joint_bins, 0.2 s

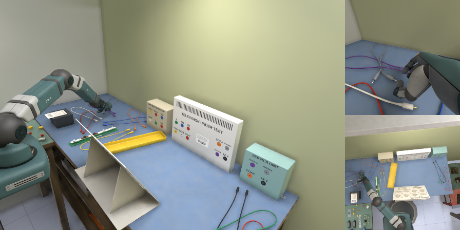R joints -36 70 63 -5 50, 679 498 39, 4 61 -79, 100 -3 3, 12, tips 17 28 106, 17 66 108, 6 43 74. Torso joints 623. Base. Camera -24 -836 720, 66 62 -43, 70 -71 5

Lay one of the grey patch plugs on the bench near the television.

128 142 113 125 144 31 128 128 128 128 128 128 128 128 128 128 128 128 128
